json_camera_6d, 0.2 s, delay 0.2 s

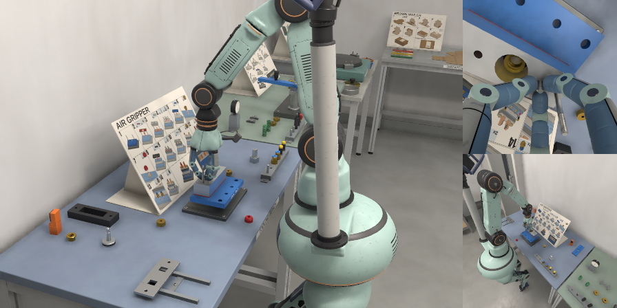R -75 61 1476, -3 92 40, -35 36 -87, 8, tips 0 -12 146, 11 6 146, -10 6 147. Base. Camera 768, 3 -91 -41
{"arm": {"position": [-0.075, 0.061, 1.476], "rotation": [0.937, 0.167, -0.307, -0.347, 0.361, -0.865], "gripper": 0.008, "thumb": [0.000, -0.012, 0.146], "index": [0.011, 0.006, 0.146], "middle": [-0.010, 0.006, 0.147]}, "base": [0.000, 0.000, 0.000]}

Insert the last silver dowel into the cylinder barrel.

{"arm": {"position": [-0.075, 0.061, 1.476], "rotation": [0.937, 0.167, -0.306, -0.347, 0.361, -0.865], "gripper": 0.017, "thumb": [0.000, -0.016, 0.146], "index": [0.014, 0.008, 0.146], "middle": [-0.014, 0.008, 0.146]}, "base": [0.000, 0.000, 0.000]}
